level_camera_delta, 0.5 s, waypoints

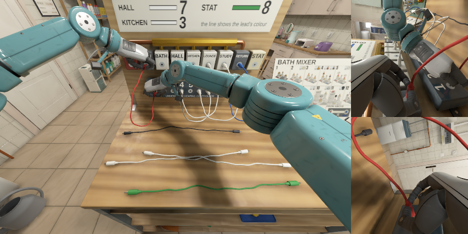R -105 305 510, -12 82 56, -99 -12 -2, 2, tips 19 34 106, 20 58 108, 7 46 62. L -127 173 512, 8 75 66, -100 9 3, 3, tips 17 -34 107, 18 -58 109, 6 -46 62. Base. Head 0 41. Camera 412, 0 66 75, 100 0 0

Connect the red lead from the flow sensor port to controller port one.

R500500507500500500498t501513494i501489493m500500500 L500500507500500500497t502489494i502510494m500500500 B500499500
